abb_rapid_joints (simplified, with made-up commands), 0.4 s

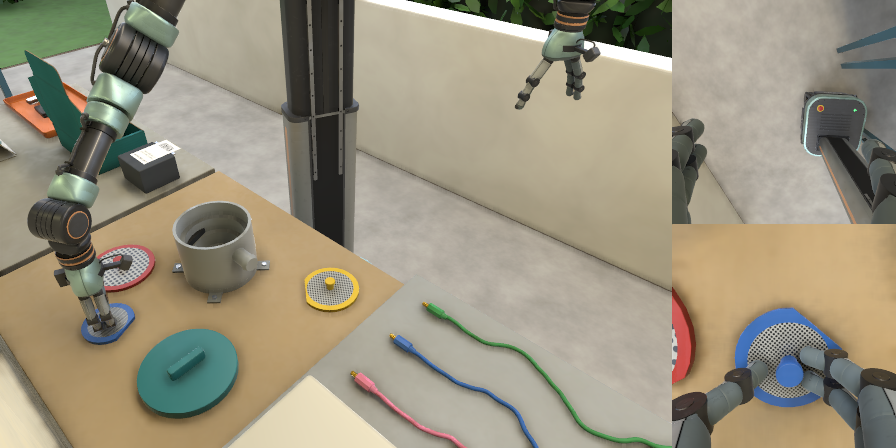R joints 8 41 36 49 -58 -40, 326 -623 28, 0 0 -100, 100 2 0, 27, tips 0 -22 145, 12 21 146, -12 21 146. L joints -23 79 130 -113 80 -50, 330 376 308, 0 0 -100, 0 -100 0, 126, tips 0 75 145, 12 -74 147, -12 -74 147. Torso joints 932. Base. Camera 1067 -430 752, -72 29 -63, 38 93 -1
T_ROB_R: MoveAbsJ [8.5,40.6,35.7,49.3,-58.4,-39.6], v10, fine, tool0;
T_ROB_R: g_MoveTo 26.6;
T_ROB_R: Set_thumb [0.0,-22.4,145.4];
T_ROB_R: Set_index [11.5,21.3,146.2];
T_ROB_R: Set_middle [-11.5,21.3,146.2];
T_ROB_L: MoveAbsJ [-22.7,78.7,129.8,-113.1,79.6,-50.4], v10, fine, tool0;
T_ROB_L: g_MoveTo 126.1;
T_ROB_L: Set_thumb [0.0,75.1,145.4];
T_ROB_L: Set_index [11.5,-74.1,146.5];
T_ROB_L: Set_middle [-11.5,-74.1,146.5];
Set_torso [931.6];
Set_base [0.0,0.0,0.0];

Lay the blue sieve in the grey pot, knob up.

T_ROB_R: MoveAbsJ [9.1,40.3,34.7,49.0,-57.9,-40.1], v10, fine, tool0;
T_ROB_R: g_MoveTo 25.5;
T_ROB_R: Set_thumb [0.0,-20.6,145.4];
T_ROB_R: Set_index [11.5,20.0,146.2];
T_ROB_R: Set_middle [-11.5,20.0,146.2];
T_ROB_L: MoveAbsJ [-22.7,78.6,129.8,-113.1,79.7,-50.4], v10, fine, tool0;
